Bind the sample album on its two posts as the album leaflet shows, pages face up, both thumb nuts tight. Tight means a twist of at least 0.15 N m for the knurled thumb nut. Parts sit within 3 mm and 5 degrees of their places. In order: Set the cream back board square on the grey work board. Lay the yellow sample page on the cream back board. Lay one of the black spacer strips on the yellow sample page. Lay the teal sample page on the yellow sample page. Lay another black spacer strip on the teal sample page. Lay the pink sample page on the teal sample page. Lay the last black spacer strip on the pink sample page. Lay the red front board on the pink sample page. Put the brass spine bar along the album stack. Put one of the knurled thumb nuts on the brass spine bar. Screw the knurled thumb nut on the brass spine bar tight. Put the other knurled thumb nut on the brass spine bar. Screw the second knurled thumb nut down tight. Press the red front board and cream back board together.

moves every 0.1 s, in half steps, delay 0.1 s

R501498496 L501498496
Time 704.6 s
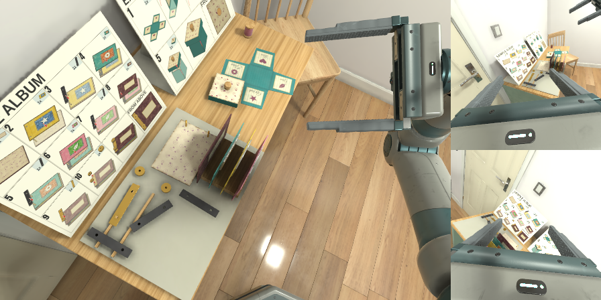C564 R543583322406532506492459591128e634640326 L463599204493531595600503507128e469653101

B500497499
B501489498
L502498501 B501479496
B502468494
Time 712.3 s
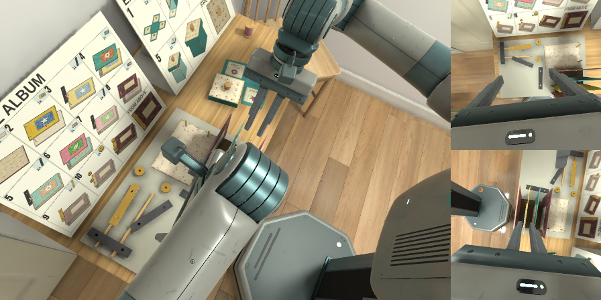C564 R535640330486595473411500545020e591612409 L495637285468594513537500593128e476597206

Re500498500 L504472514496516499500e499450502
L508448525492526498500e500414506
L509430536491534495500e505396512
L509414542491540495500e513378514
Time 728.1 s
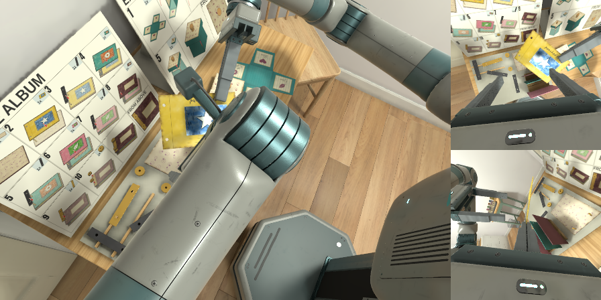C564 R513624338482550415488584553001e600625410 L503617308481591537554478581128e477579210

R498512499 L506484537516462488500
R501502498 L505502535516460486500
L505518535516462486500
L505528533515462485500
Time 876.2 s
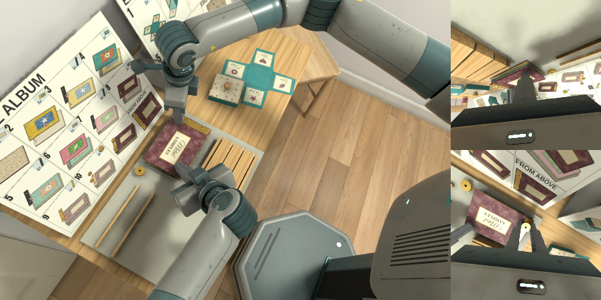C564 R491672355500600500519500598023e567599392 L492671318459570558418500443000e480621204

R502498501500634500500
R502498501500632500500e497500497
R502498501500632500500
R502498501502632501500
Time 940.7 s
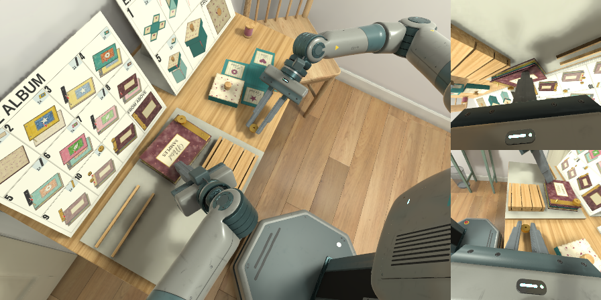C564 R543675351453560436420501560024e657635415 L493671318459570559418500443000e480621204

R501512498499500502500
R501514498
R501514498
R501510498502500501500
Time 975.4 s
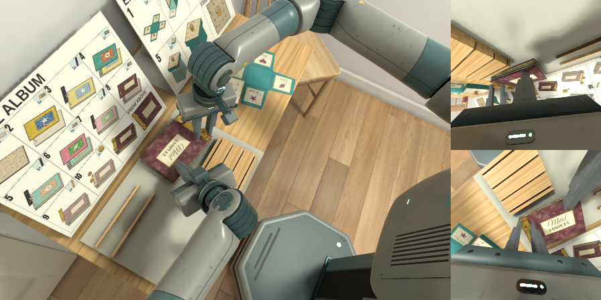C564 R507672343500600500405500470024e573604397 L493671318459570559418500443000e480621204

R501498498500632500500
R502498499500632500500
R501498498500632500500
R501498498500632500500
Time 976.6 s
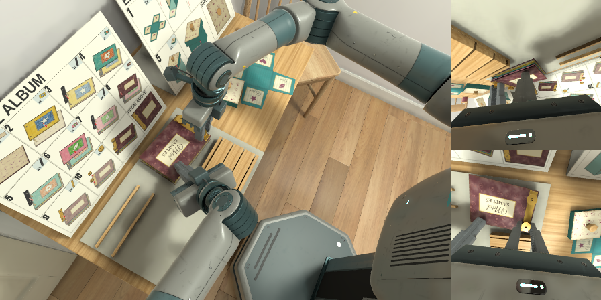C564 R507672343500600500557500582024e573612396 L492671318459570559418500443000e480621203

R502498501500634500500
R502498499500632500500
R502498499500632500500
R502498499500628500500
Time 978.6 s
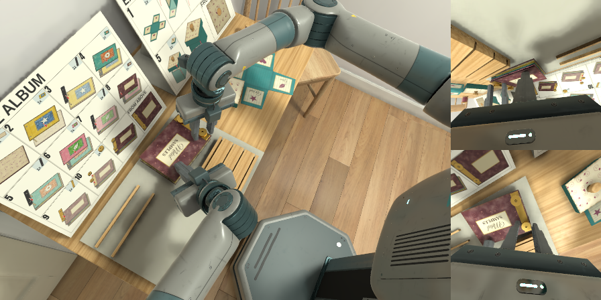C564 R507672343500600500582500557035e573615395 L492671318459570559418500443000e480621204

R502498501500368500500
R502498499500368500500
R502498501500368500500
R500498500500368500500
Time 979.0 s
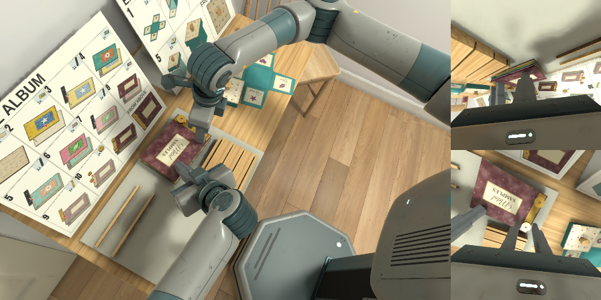C564 R507672343500600500514500599035e573612396 L492671318459570559418500443000e480621204

R502498501500368500500
R502498499498368499500
R502498499498368499500
R502498501500368500500
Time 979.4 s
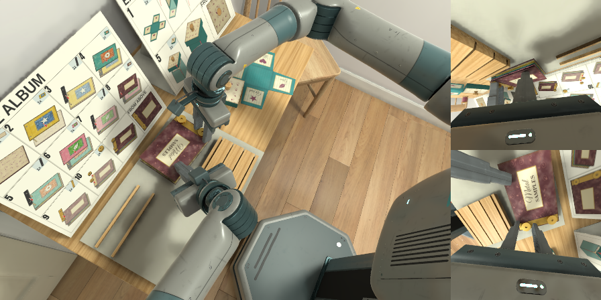C564 R507672343500600500437500577035e573609396 L492671318459570559418500443000e480621204

R502498501499368502500
R502498501500368500500
R502498501500368500500
R501498498500366500500
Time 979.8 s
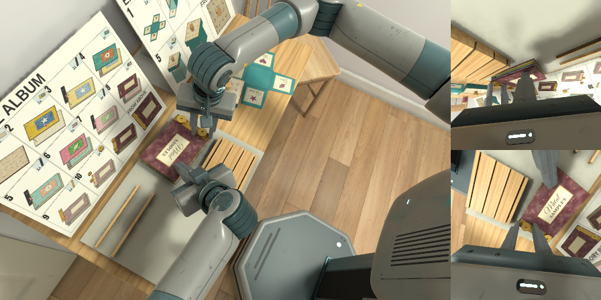C564 R507672343500600500400500506035e573607397 L492671318459570559418500443000e480621204

R501498498500366500500
R502498499500368500500
R502498501500368500500
R502498501500368500500
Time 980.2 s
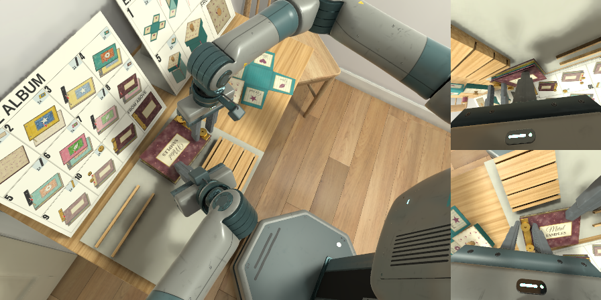C564 R507672343500600500428500431035e572605397 L492671318459570559418500443000e480621204

R502498501500368500500
R502498501500368500500
R502498501500372500500
R502498501500390500500
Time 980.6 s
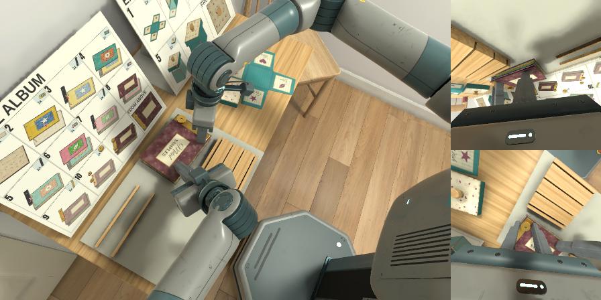C564 R507672343500600500502500400035e572603397 L492671318459570559418500443000e480621204

R502498499500416500500e498490499
R502498499500450500500
hold
hold
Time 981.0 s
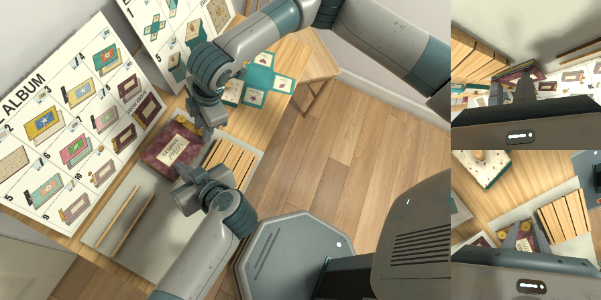C564 R507672343500600500548500412035e572601397 L492671318459570559418500443000e480621204

R500500500500500500465
hold
hold
hold
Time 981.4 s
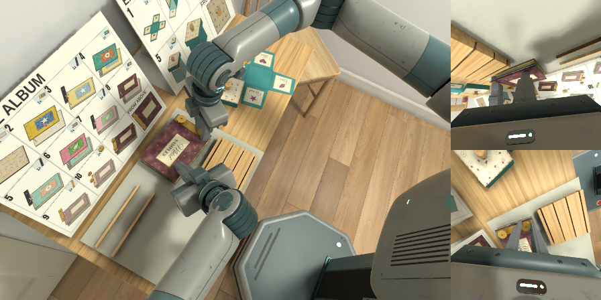C564 R507672343500600500549500413023e572601397 L493671318459570559418500443000e480621204

R502498499500504500500
R502498499500522500500
R502498499500548500500
R502498499500582500500
R502498499500610500500
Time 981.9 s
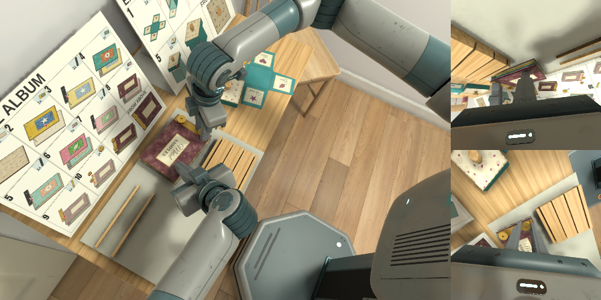C564 R507672343500600500537500407023e572601397 L492671318459570559418500443000e480621204

R502498501500626500500
R502498501500632500500
R502498501500632500500
R502498499500632500500
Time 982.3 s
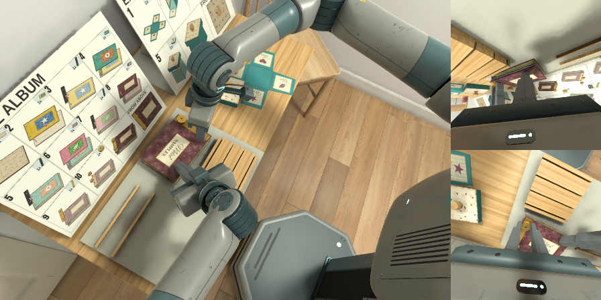C564 R507672343500600500466500406023e572603397 L492671318459570559418500443000e480621204

R502498499500632500500
R502498499500634500500
R502498499500634500500
R502498499500632500500
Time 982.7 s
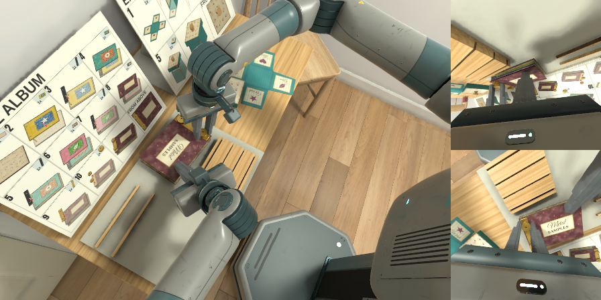C564 R507672343500600500408500461023e573605397 L492671318459570559418500443000e480621204

R501498498500632500500
R501498498500632500500
R501498498500634500500
R500498500500634500500
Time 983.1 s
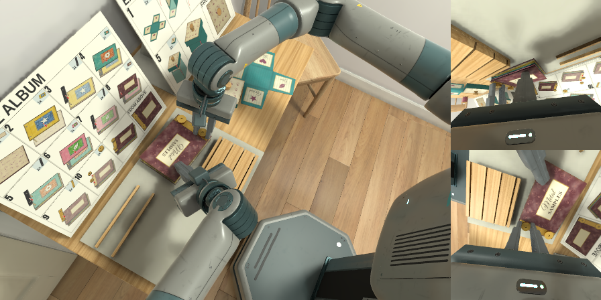C564 R507672343500600500409500541023e573607397 L492671318459570559418500443000e480621204

R502498501500632500500e499506498
R502498501498632499500
R502498501498632499500
R502498501500634500500
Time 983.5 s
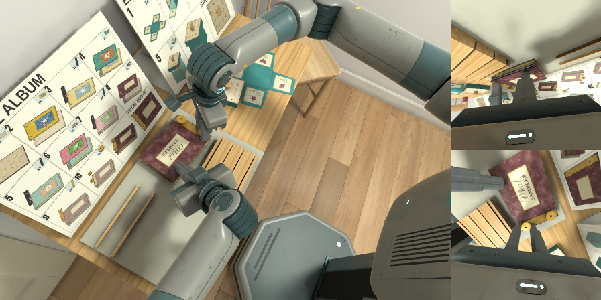C564 R507672343500600500469500595023e573609396 L492671318459570559418500443000e480621204

R502498501500634500500
R502498501500634500500
R502498501500632500500
R502498501500632500500
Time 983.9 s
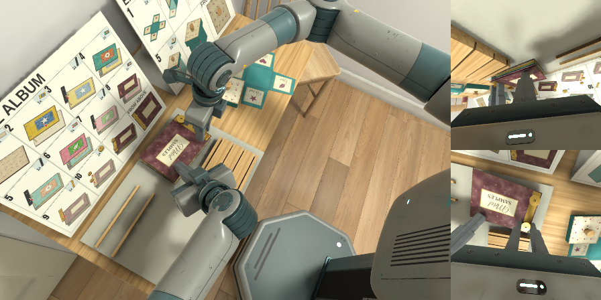C564 R507672343500600500549500587023e573611396 L492671318459570559418500443000e480621203

R502498501500632500500
R502498499500632500500
R502498499500632500500
R502498499500630500500
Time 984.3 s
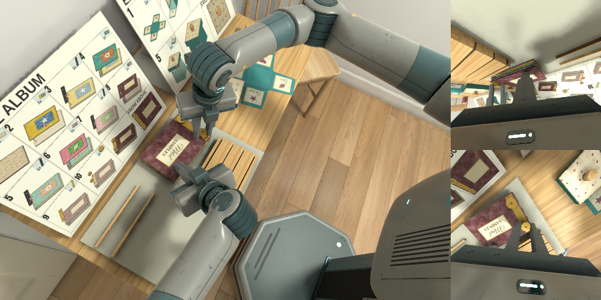C564 R507672343500600500597500523023e573615395 L492671318459570559418500443000e480621204

R502498499500610500500
R502498499500584500511
R502498499500550500500
hold
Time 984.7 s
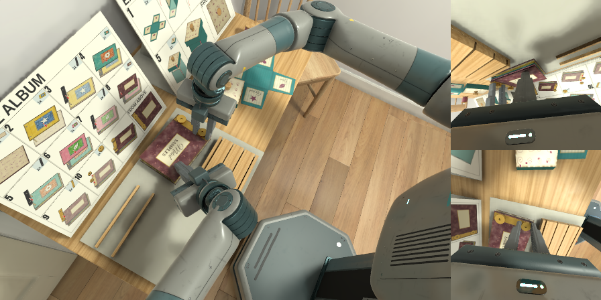C564 R507672343500600500589500455035e573618394 L492671318459570559418500443000e480621204

hold
hold
R502498501
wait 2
R502498501500478500500
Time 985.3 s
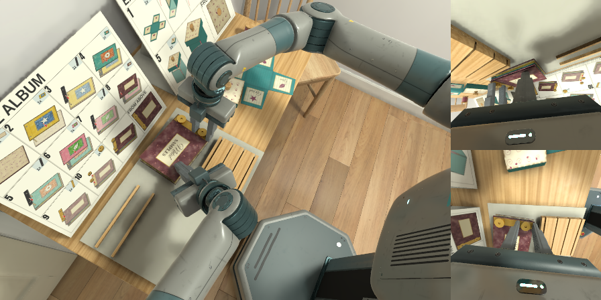C564 R507672343500600500584500446034e573618394 L492671318459570559418500443000e480621204

R502498501500450500500
R502498501500416500500
R501498498500390500500
R502498499500374500500
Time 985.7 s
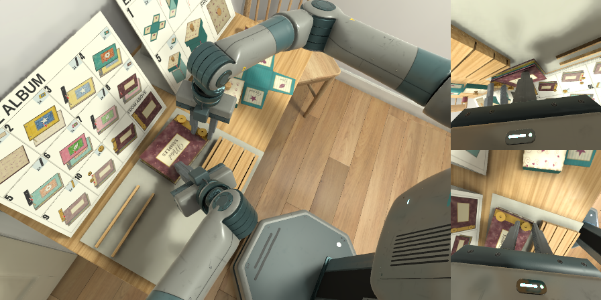C564 R507672343500600500598500479034e573617394 L492671318459570559418500443000e480621204

R502498499500368500500
R502498501500368500500
R502498501500368500500
R502498501499368502500
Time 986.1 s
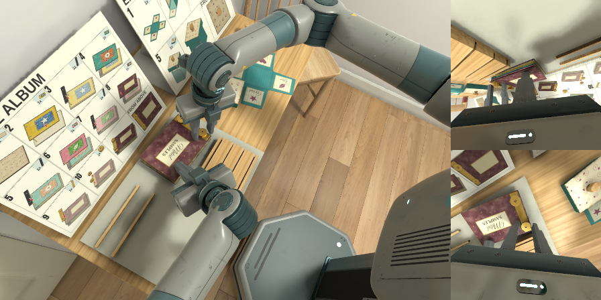C564 R507672343500600500583499556034e573614395 L492671318459570559418500443000e480621204

R502498499499366502500
R502498501500366500500
R500498500500368500500
R500498500500368500500
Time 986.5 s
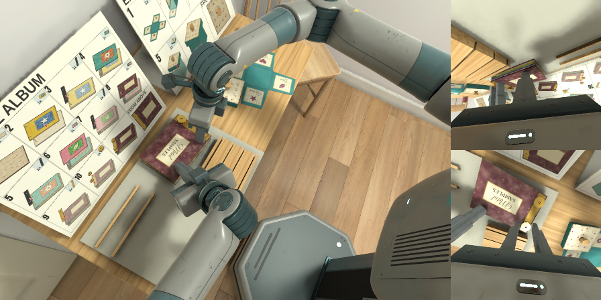C564 R507672343500600500514500599034e573611396 L492671318459570559418500443000e480621204

R502498499500368500500
R502498501500368500500
R502498501500368500500
R502498501500366500500
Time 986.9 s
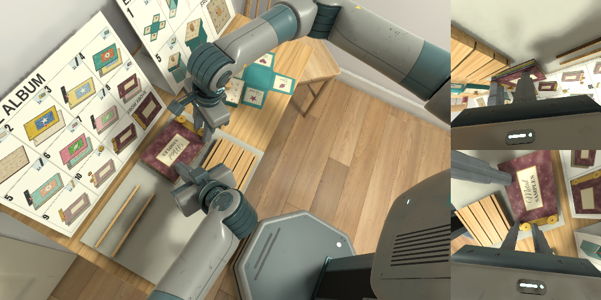C564 R507672343500600500437500578034e573608396 L492671318459570559418500443000e480621204

R502498499500366500500
R502498499500368500500
R502498501500368500500
R502498501500368500500
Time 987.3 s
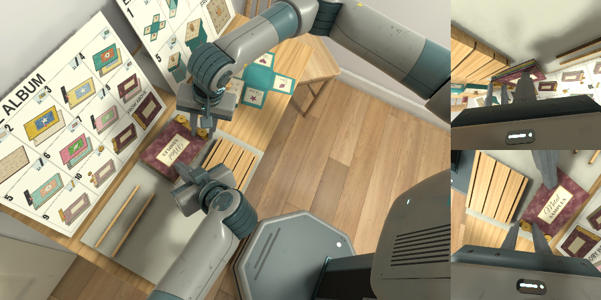C564 R507672343500600500400500506034e573606397 L492671318459570559418500443000e480621204

R502498501500366500500
R502498499500366500500
R502498499500368500500
R502498499500368500500
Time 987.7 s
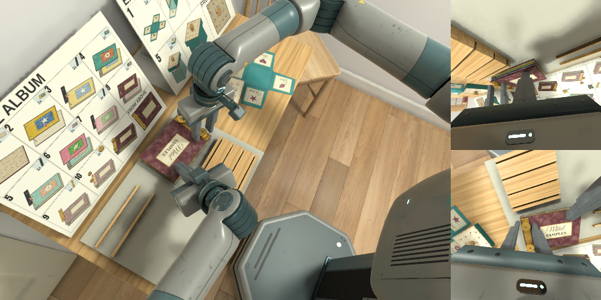C564 R507672343500600500428500430034e573604397 L492671318459570559418500443000e480621204

R502498501500368500500
R502498501500368500500
R502498501500370500500
R502498499502390501500
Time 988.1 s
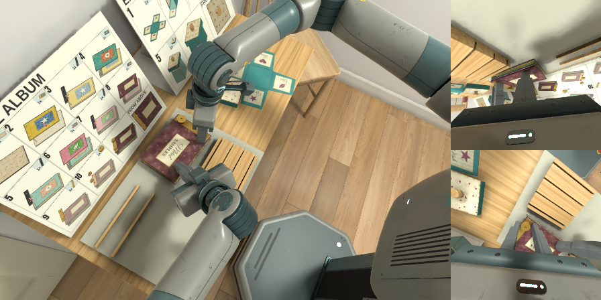C564 R507672343500600499502499400034e573603397 L492671318459570559418500443000e480621204

R501498498502416501500
R501498498500450500500
hold
R502500501500494500500
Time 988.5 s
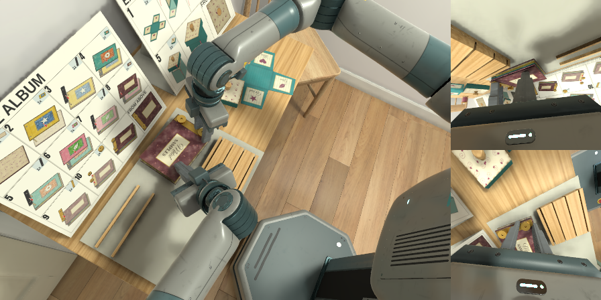C564 R507672343500600500549500413034e572602397 L492671318459570559418500443000e480621204

R502500501500500500466
hold
hold
hold
R502498501500504500500
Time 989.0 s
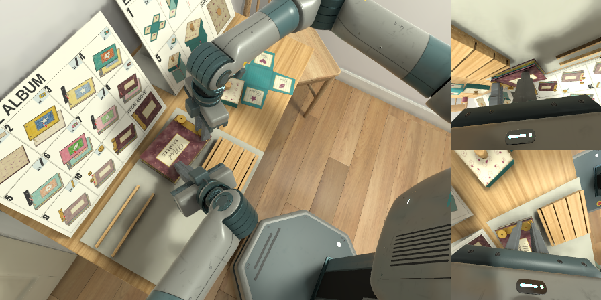C564 R507672343500600500550500413023e572602397 L492671318459570559418500443000e480621204

R502498501500522500500
R502498501500546500500
R502498501500580500500
R502498501500606500500
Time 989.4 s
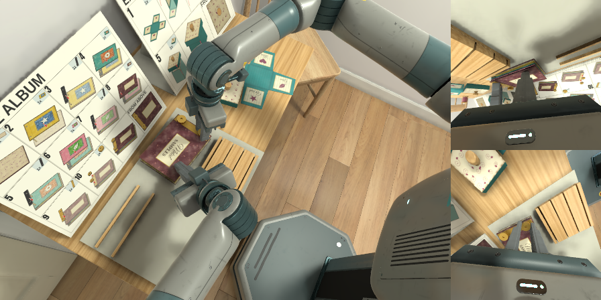C564 R507672343500600500533500406023e572602397 L492671318459570559418500443000e480621204

R502498499500620500500e497502497
R502498499500624500500
R502498499500626500500
R502498499500626500500
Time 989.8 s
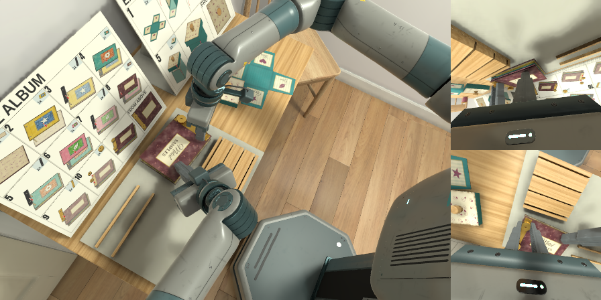C564 R507672343500600500461500408023e572603397 L492671318459570559418500443000e480621204

R502498499500628500500
R502498499500628500500
R502498501500626500500
R502498501500626500500
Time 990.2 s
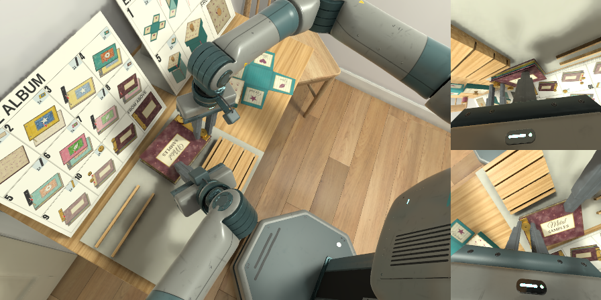C564 R507672343500600500407500463023e573604397 L492671318459570559418500443000e480621204

R500498500500626500500
R500498500500628500500
R500498500500628500500
R502498499500628500500
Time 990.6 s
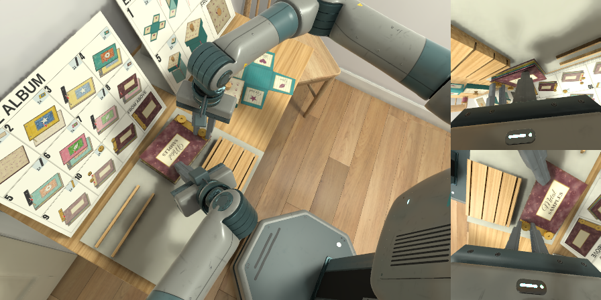C564 R507672343500600500408500539023e573606397 L492671318459570559418500443000e480621204

R502498499500626500500
R502498499500626500500
R502498499500626500500
R502498499500628500500
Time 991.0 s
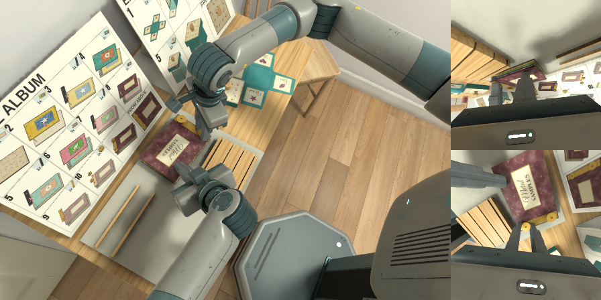C564 R507672343500600500463500593023e573609396 L492671318459570559418500443000e480621204

R502498501500628500500
R502498501500628500500e501510498
R502496501500626500500
R502496501500626500500
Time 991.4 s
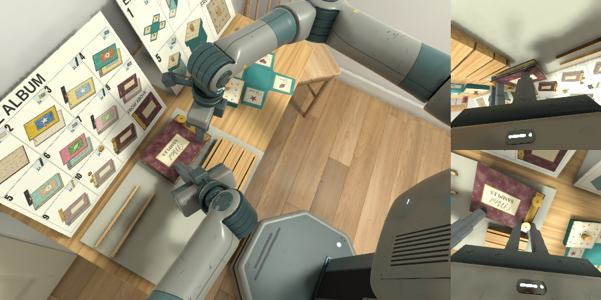C564 R507672343500600500540500592023e573611396 L492671318459570559418500443000e480621204

R502496501500628500500
R502496501500624500500
R502496499500606500500
R502498499500580500500
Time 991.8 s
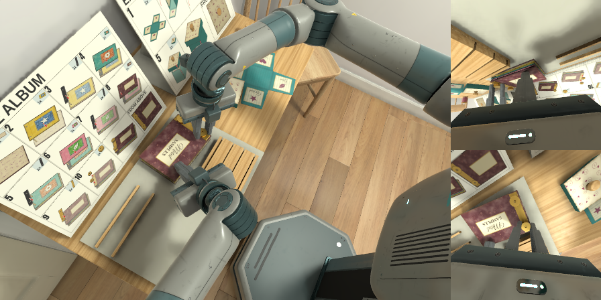C564 R507672343500600500593500538023e573614395 L492671318459570559418500443000e480621204

R501496498500548500500
hold
hold
R502498501
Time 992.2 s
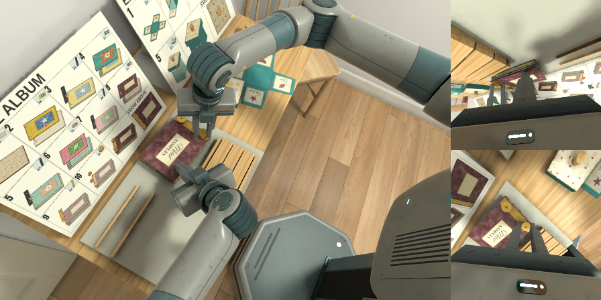C564 R507672343500600500599500510023e573615395 L492671318459570559418500443000e480621204

hold
R502498501500506500500
R502496501500530500500
R502496501500554500500
R502496501500548500500
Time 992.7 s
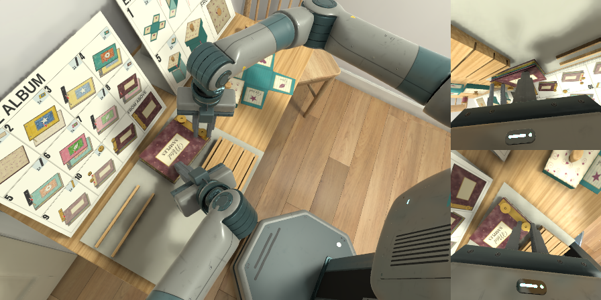C564 R507672343500600500600500500023e573615395 L492671318459570559418500443000e480621204

hold
hold
hold
hold
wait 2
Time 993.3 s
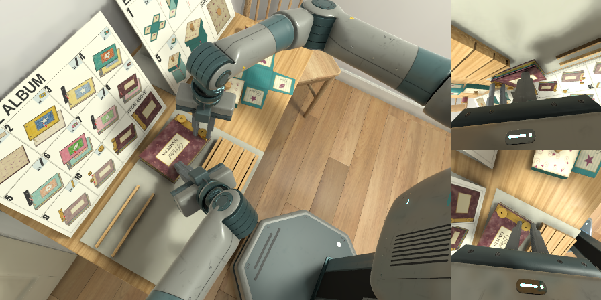C564 R507672343500600500599500484023e573616395 L492671318459570559418500443000e480621204

R502496499
hold
hold
R502496499500500500512
hold
R502496499
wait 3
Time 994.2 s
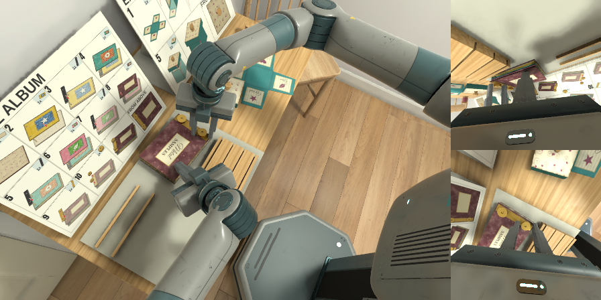C564 R507672343500600500599500484035e573616395 L492671318459570559418500443000e480621204

hold
hold
R502500501
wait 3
R502498499500478500500
R502498499500452500500
R502498499500418500500
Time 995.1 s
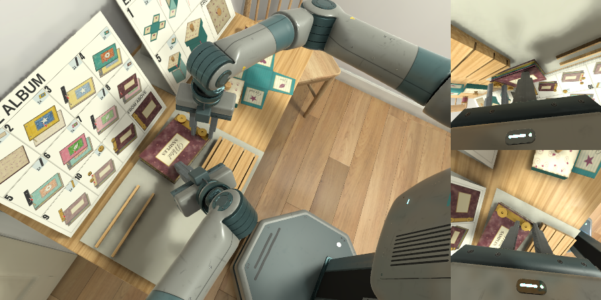C564 R507672343500600500599500487035e573616395 L492671318459570559418500443000e480621204

R502498501499394502500
R502498501499380502500
R502498501500374500500
R502498501500372500500
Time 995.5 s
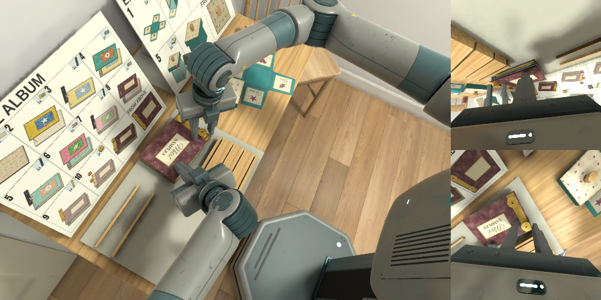C564 R507672343500600500589500545035e573614395 L492671318459570559418500443000e480621204

R502498501500372500500
R502498501500372500500
R502498499499372502500
R502498499500372500500
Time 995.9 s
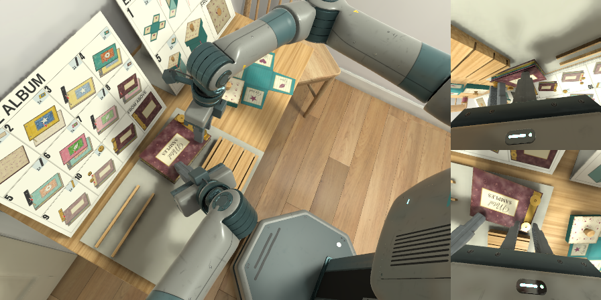C564 R507672343500600500531500595035e573611396 L492671318459570559418500443000e480621204

R502498501500372500500
R502498501500372500500
R502498501500376500500
R502498499500394500500
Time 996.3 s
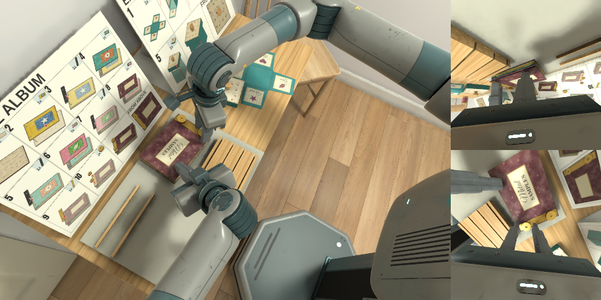C564 R507672343500600500453500588035e573608396 L492671318459570559418500443000e480621204

R502498499500420500500
R502498499500452500500
R502498501
hold
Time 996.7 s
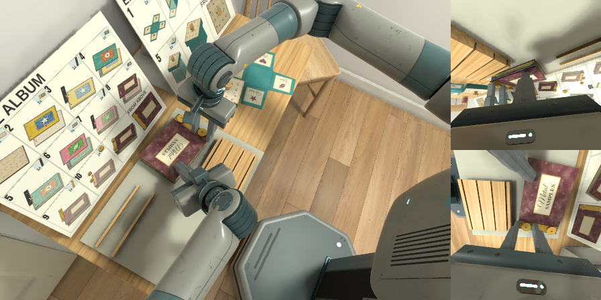C564 R507672343500600500414500551035e573607396 L492671318459570559418500443000e480621204

R502498501498500499465
hold
hold
hold
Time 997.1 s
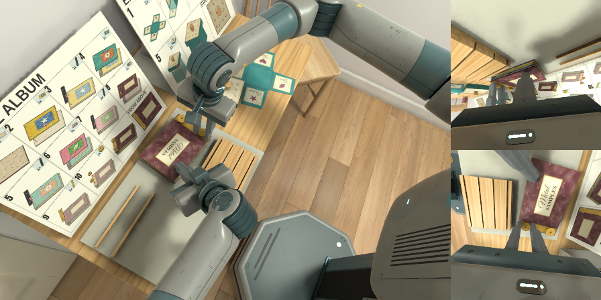C564 R507672343500600500413500549024e573607397 L492671318459570559418500443000e480621204

R502498499500504500500
R502498499500520500500
R502498499500542500500
R502498501500574500500
R502498501500598500500
